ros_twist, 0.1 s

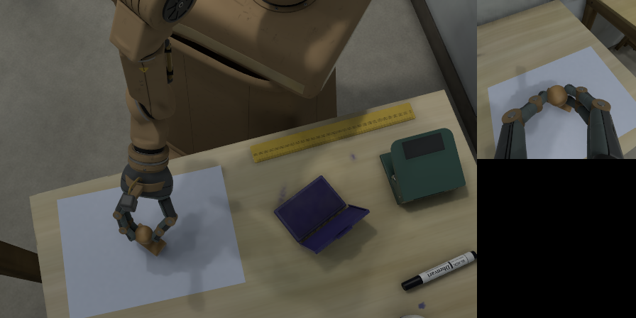R 47 -420 821, 24 -67 -71, -94 -33 0, 21, tips 0 -18 122, 10 17 123, -10 18 123. Camera 253 -466 1648, -16 26 -95, 87 50 -1

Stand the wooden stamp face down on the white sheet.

twist: {linear: {x: -0.001, y: -0.002, z: -0.032}, angular: {x: 0.00, y: 0.00, z: 0.00}}
gripper: {position: 0.006}
thumb: {thumb_x: 0.000, thumb_y: 0.000, thumb_z: 0.000}
index: {index_x: 0.000, index_y: 0.000, index_z: 0.000}
middle: {middle_x: 0.000, middle_y: 0.000, middle_z: 0.000}
